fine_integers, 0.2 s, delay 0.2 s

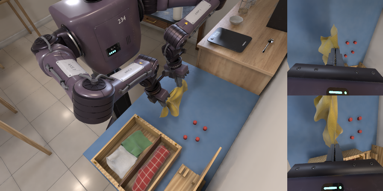R 327 48 176, 24 20 -95, 97 6 25, 1. L 315 181 201, 26 3 -96, 96 9 27, 2. Base. Camera 651 -292 901, -48 34 -80, 69 72 -10
32711,4844,17640,20723,22515,4798,140,31485,18089,20055,19802,21853,2979,160,0,0,0

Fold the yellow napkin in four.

34440,5906,19618,22519,24027,6842,52,33383,18278,25182,20349,22454,1778,0,0,3,-1
